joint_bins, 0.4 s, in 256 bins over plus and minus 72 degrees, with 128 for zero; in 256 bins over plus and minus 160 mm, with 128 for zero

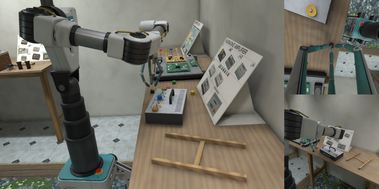R joints 77 8 -83 93 -106 96 102, 412 130 55, -1 -1 -100, -95 32 0, 28, tips 0 -20 199, 18 10 200, -18 10 199. Torso joints 337. Base. Camera 550 -999 471, -16 91 -38, 99 13 -9

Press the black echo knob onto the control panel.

127 128 127 127 127 127 128 40 128 128 128 128 128 128 128 128 128 128 128 128 128
